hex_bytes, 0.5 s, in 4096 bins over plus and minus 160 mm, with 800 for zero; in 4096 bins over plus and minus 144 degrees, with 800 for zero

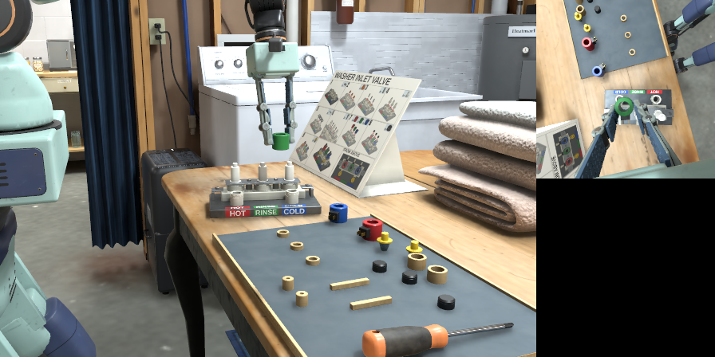R 21 188 1090, 8 97 -21, -94 0 -35, 34. Camera 1112, 0 25 97, 100 0 0

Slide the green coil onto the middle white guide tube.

5CE8FD8D97FB806832C7C
